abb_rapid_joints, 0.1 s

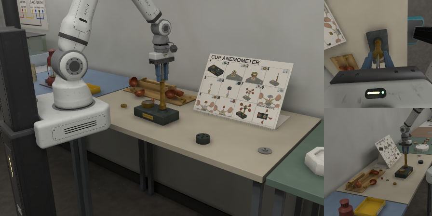R joints 6 17 125 -1 38 -98, 469 -45 203, 0 -1 -100, -100 -4 0, 31. Torso joints 606. Base. Camera -444 -1187 594, 58 74 -34, 78 -63 -2
MoveAbsJ [6.0,17.4,125.0,-0.8,37.6,-97.8], vmax, fine, tool0;
g_MoveTo 31.2;
Set_torso [606.2];
Set_base [0.0,0.0,0.0];

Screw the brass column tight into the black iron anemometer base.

MoveAbsJ [6.0,17.5,125.2,-0.9,37.1,-67.7], vmax, fine, tool0;
g_MoveTo 0.0;
Set_base [0.1,0.0,0.0];
